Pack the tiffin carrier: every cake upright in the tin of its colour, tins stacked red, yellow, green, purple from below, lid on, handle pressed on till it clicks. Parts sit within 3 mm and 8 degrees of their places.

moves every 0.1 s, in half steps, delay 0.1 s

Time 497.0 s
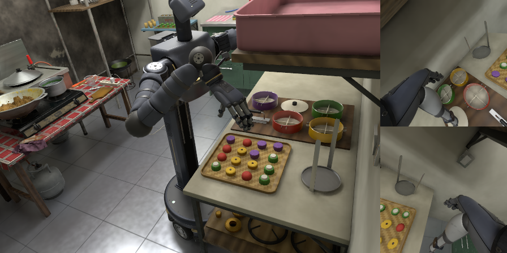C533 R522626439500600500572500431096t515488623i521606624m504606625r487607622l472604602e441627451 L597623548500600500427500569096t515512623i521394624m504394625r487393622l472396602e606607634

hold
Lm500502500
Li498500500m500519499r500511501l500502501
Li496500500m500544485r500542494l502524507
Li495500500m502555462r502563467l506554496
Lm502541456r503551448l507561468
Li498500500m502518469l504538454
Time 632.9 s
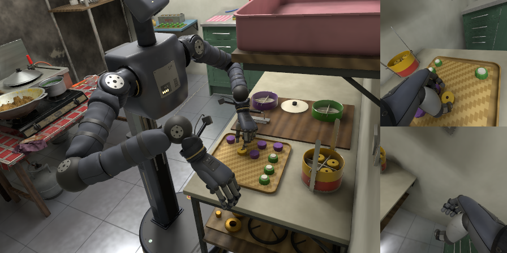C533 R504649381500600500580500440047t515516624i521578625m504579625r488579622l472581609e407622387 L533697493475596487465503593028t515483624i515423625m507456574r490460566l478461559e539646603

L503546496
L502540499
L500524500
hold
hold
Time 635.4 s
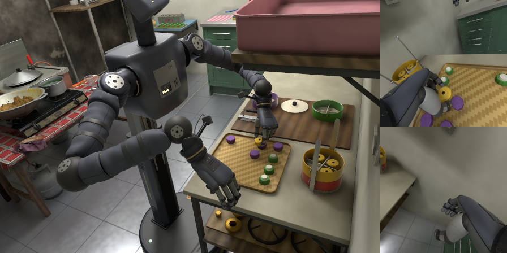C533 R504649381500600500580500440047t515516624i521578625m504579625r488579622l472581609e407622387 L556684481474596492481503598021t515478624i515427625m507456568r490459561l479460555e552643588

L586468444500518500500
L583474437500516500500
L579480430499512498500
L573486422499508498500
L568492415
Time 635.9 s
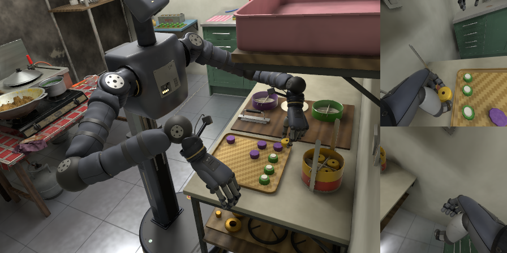C533 R504649381500600500580500440047t515516624i521578625m504579625r488579622l472581609e407622387 L578677464472596495495503600021t515478624i515428625m507456568r490459561l479460555e560642562

L559496413500502500500
L552500416
L541502433
L527502455
L514502480
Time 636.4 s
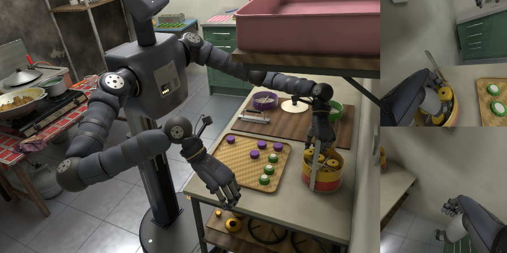C533 R504649381500600500580500440047t515516624i521578625m504579625r488579622l472581609e407622387 L591677443472596496496503600021t515478624i515428625m507456568r490459561l479460555e561636536

hold
L501500502499498498500
L501500502
L501504502
L500520500
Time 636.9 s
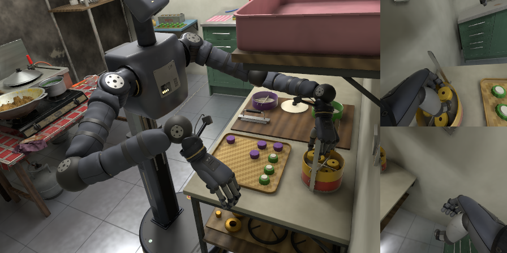C533 R504649381500600500580500440047t515516624i521578625m504579625r488579622l472581609e407622387 L591677444472596495495503600021t515478624i515428625m507456568r490459561l479460555e561636535

L500538500
L501550502
L503552501
L502542499499498498500
L500528500
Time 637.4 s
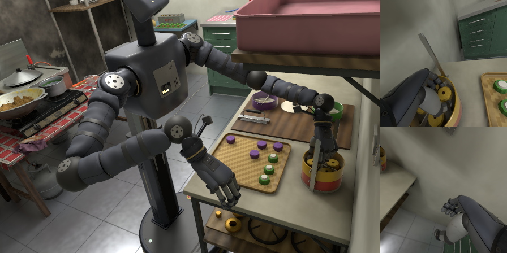C533 R504649381500600500580500440047t515516624i521578625m504579625r488579622l472581609e407622387 L591689443473596495495504600021t515478624i515428625m507456568r490459561l479460555e558640533

L499514503
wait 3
Lt499499500i500502500
Lt500501500i500499500
Lt500502500i500498500
Lt500502500i500498500
Lt500502500i500498500
hold
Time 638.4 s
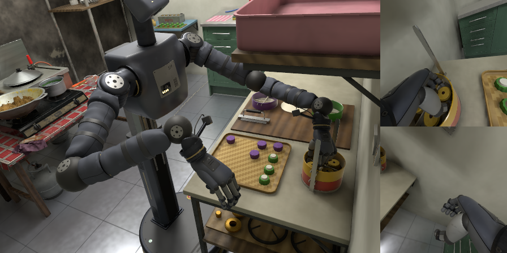C533 R504649381500600500580500440047t515516624i521578625m504579625r488579622l472581609e407622387 L591690444473596495494504600022t515479624i515427625m507456568r490459561l479460555e558641533

L502492499i500498500
L502476499
L502458499t500502500
L500444500m500500501r500500501l500500501
L497446499m500500503r500500502l500500502
L499458498t500501501i500499501m500500504l500501503e513480505
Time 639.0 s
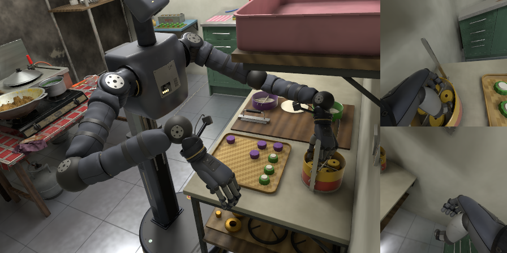C533 R504649381500600500580500440047t515516624i521578625m504579625r488579622l472581609e407622387 L591680444473596495494504600025t515481624i515425625m507456570r490459562l478460556e560638535

L500474500m500500504r500500502
Lr500500502
Lt500501500r500500502l501500501
Lm499500501r500500502l501500501
hold
L493490508m500500501
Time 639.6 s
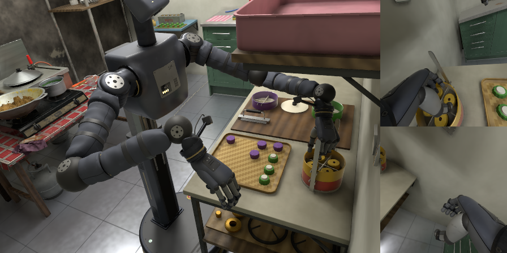C533 R504649381500600500580500440047t515516624i521578625m504579625r488579622l472581609e407622387 L591676444473596495494504600027t515483624i515424626m506456574r490459565l479461559e562636536

L483474520
L479460544502494499500
L482452571504484498500
L499462588505474497500
L521484588505468497500
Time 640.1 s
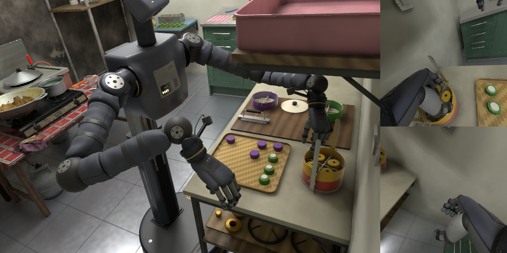C533 R504649381500600500580500440047t515516624i521578625m504579625r488579622l472581609e407622387 L588668455475597494486502599027t515483624i515424626m506456574r490459566l479461559e564636554

L540504581507464496500
L548514574509462496500
L552518573509462496500
L552518573507464496500
L550518574507464496500
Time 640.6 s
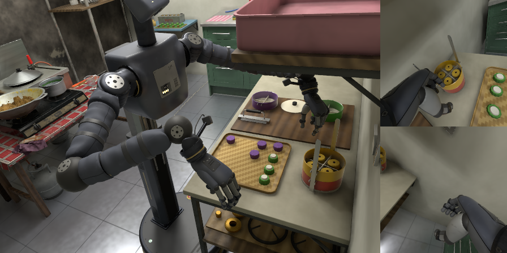C533 R504649381500600500580500440047t515516624i521578625m504579625r488579622l472581609e407622387 L599670476481598493454497588027t515483624i515424626m506456574r490459566l479461559e562635573

L550518574509462496500
L550518574509462496500e492484546
L549516572508464494500
L549518572508464494500
L552518573507462496500
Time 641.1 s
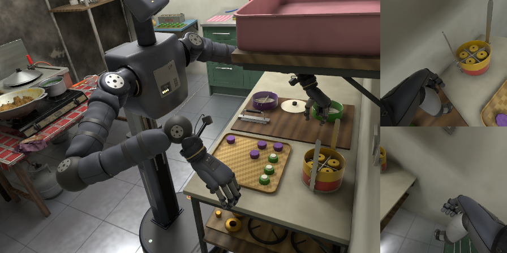C533 R504649381500600500580500440047t515516624i521578625m504579625r488579622l472581609e407622387 L612675496488599495426494567027t515483624i515424626m506456574r490459566l479461559e560632585

L552518575507462496500
L552518573509462496500
L551518571509462496500
L549518572509462496500
L549518572508464494500
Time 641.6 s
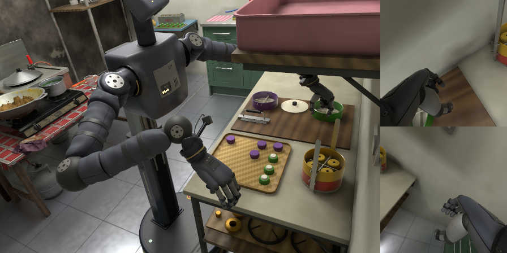C533 R504649381500600500580500440047t515516624i521578625m504579625r488579622l472581609e407622387 L626680516492600498407493536027t515483624i515424626m506456574r490459566l479461559e558631590

L552516573508464494500
L552518573509462496500
L551518571509462496500
L550518569508462494500e506498490
L549518572508462494500
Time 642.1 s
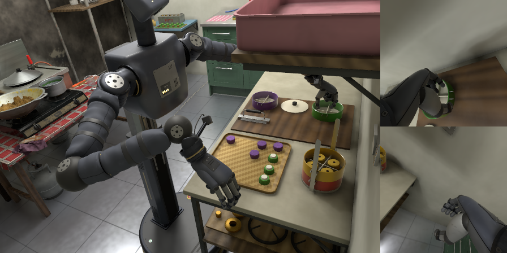C533 R504649381500600500580500440047t515516624i521578625m504579625r488579622l472581609e407622387 L640684536496600504400496502028t515483624i515424626m506456574r490459566l479461559e558631589

L545514565509468496500
L534512550507476496500
L521508530504484498500
L509504513502492499500
hold
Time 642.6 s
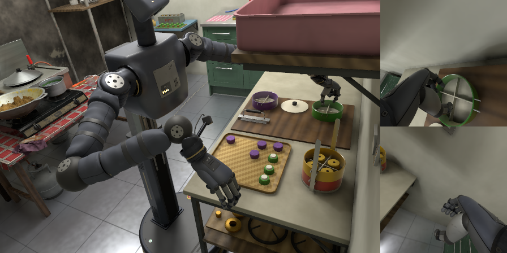C533 R504649381500600500580500440047t515516624i521578625m504579625r488579622l472581609e407622387 L650688550497600508403499478028t515483624i515424626m506456574r490459566l479461559e560632586

hold
L498516501t500496500i500505500
L497534504t500495500i500506500
L497550504t500495500i500506500
L498554501501498497500t500496500i500506500
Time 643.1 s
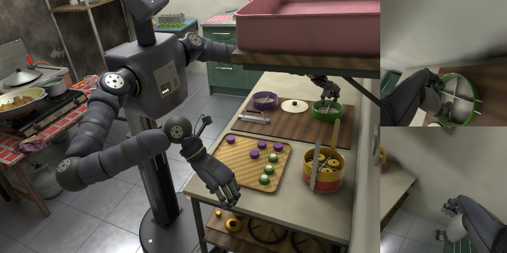C533 R504649381500600500580500440047t515516624i521578625m504579625r488579622l472581609e407622387 L649694550498600509403500478021t515479624i515429626m507456574r490459566l479461559e559634585

L498548501t500496500
L500534500t500496500
L500516500i500504499m500500499
Lt500498500i500500499m499500500
L498500501i500499500
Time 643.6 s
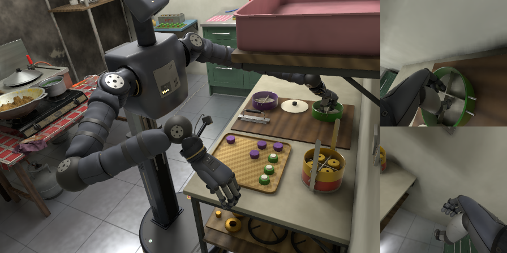C533 R504649381500600500580500440047t515516624i521578625m504579625r488579622l472581609e407622387 L649702550499600509403501477014t515474624i515435625m507456574r490459566l479461559e558637583

hold
hold
hold
Lt500495500i500506500
Lm501500500
Lt499495500i500506500
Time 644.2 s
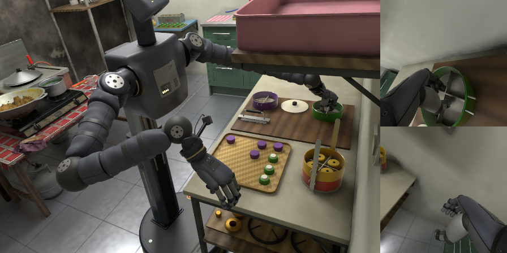C533 R504649381500600500580500440047t515516624i521578625m504579625r488579622l472581609e407622387 L649702550499600509403501477007t516470625i516438626m506456574r490459566l479461559e558637583

Lt499495500i500506500
Lt500495500i501506500
Lt500501500i501507500
Lt500497499i501504499
Lt500493497i501507497m500500497r500500498l500500498
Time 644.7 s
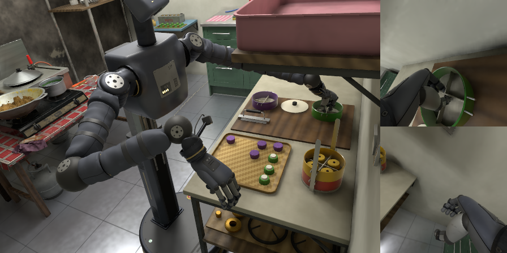C533 R504649381500600500580500440047t515516624i521578625m504579625r488579622l472581609e407622387 L649702550499600509403501477002t515468625i516444626m507456574r490459566l479461559e558637583

Li501504497r500500497
Lt501491498i501506498m500500497l500500497
L499486498m500500497r500500497
L498464496t501493499m500500497r500500497l501499498
L492444479500502500500t500494499m500500497l501499498
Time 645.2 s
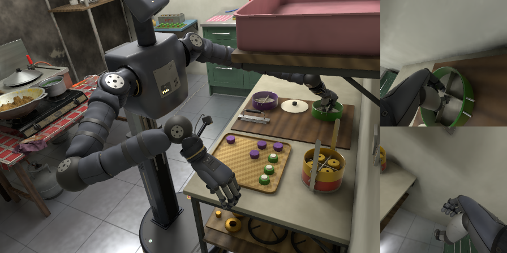C533 R504649381500600500580500440047t515516624i521578625m504579625r488579622l472581609e407622387 L649699550499600509403501477000t515465624i516444626m507456569r490459561l479461556e558636584

L479432452500504500500m500500497r500499497l500499498
L468430431500504500500t501493498i501509497m500500497l500500498e511480499
L464432422500504500500t501491497i501510497m500500497r500499498l500500498
L462434418500506500500t501489496i501511496m500500497r500499498l500499498
L462436418500506500500t501488496i502512496
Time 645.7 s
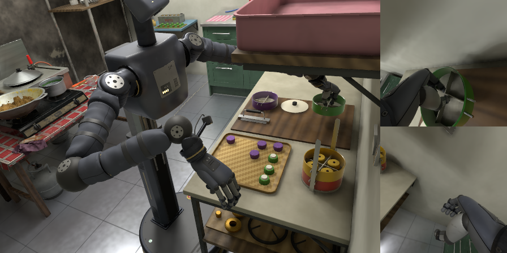C533 R504649381500600500580500440047t515516624i521578625m504579625r488579622l472581609e407622387 L640679530500600509402502482000t515464624i516444626m507456565r490458558l478459552e561632583

L463436420501506502500t502487496i503514495m500499498r499499498l500499499
L463434420t502486495i503514494l500499499
L462434418498504501500i502514494
L463436420500506500500r500499499
L463436420500506500500
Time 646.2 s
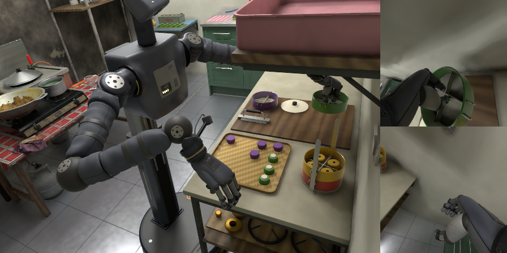C533 R504649381500600500580500440047t515516624i521578625m504579625r488579622l472581609e407622387 L631664511500600509401501485000t515464624i516445625m507455563r490457556l478458551e565631571

L463436420500506500500e516480443
L463436420500506500500
L463436420501506502500
L462438418501506502500
L461442417500504500500
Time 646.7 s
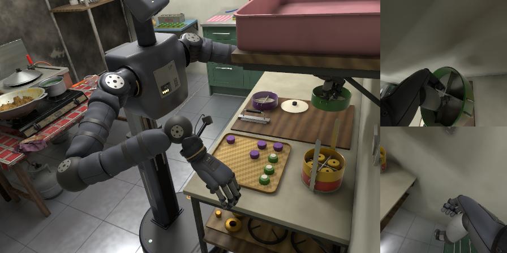C533 R504649381500600500580500440047t515516624i521578625m504579625r488579622l472581609e407622387 L620645487500600509400501491000t515464624i516445625m507455563r490457556l478458551e568625554

L459454413500506500500
L457472408500506500500
L455488404500506500500e488484421
L454498402500506500500e483486419
L454502402498506501500e477488422
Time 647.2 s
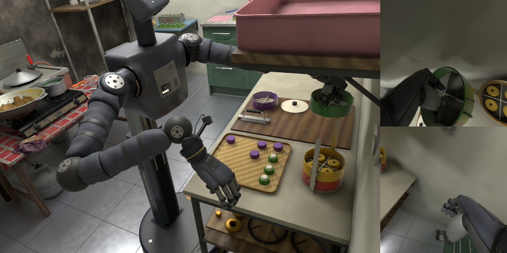C533 R504649381500600500580500440047t515516624i521578625m504579625r488579622l472581609e407622387 L609640461500600510400501497000t515464624i516445625m507455563r490457556l478458551e566620532

L455502404498506501500
L463500420499506498500
L472500443
L483500466500502500500
L494498487
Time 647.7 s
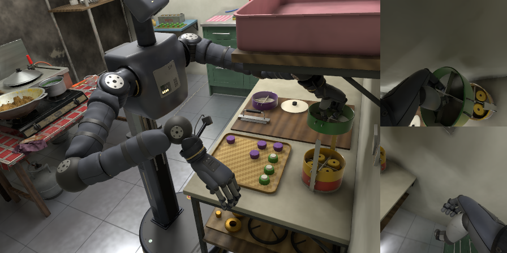C533 R504649381500600500580500440047t515516624i521578625m504579625r488579622l472581609e407622387 L601641444501600510400501500000t515464624i516445625m507455563r490457556l478458551e560618516

hold
hold
hold
hold
L497516495500496496500
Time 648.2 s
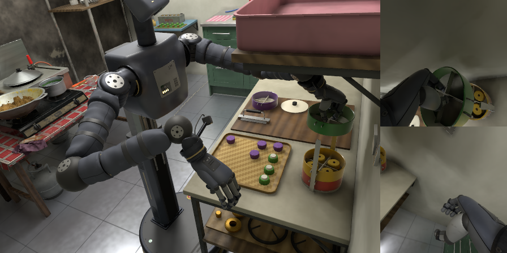C533 R504649381500600500580500440047t515516624i521578625m504579625r488579622l472581609e407622387 L601641445501600509400501500000t515464624i516445625m507455563r490457556l478458551e560618516

L497534490501492493500
L496548493
L499554498500496500500
L500548500
L499540503500500500500
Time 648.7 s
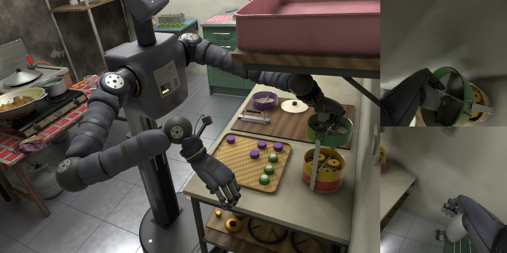C533 R504649381500600500580500440047t515516624i521578625m504579625r488579622l472581609e407622387 L601654443503599510400503496000t515464624i516445625m507455563r490457556l478458551e558624515

L498544501
L498560501e495524509
L500576500e493530508
L501584502e489534505
L500570500
